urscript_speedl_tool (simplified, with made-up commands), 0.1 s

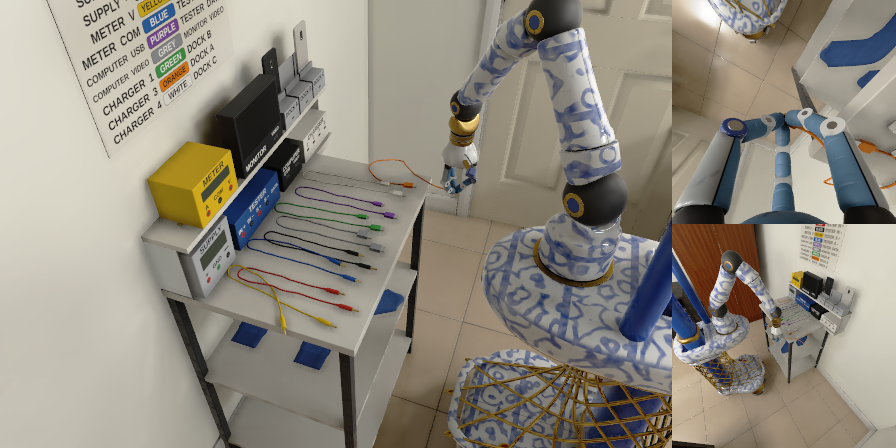R 277 914 1136, 0 100 1, -93 0 38, 4, tips 0 -8 144, 11 4 145, -10 4 145. Base. Camera 1749, -3 67 74, 100 4 0

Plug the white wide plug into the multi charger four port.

speedl(in_tool([0.000, 0.000, 0.000, 0.00, 0.00, 0.00]), a=5)
rq_move(251)
set_thumb([0.000, -0.024, 0.010])
set_index([0.025, 0.015, 0.011])
set_middle([-0.030, 0.014, 0.011])
set_base([0.000, 0.000, 0.00])
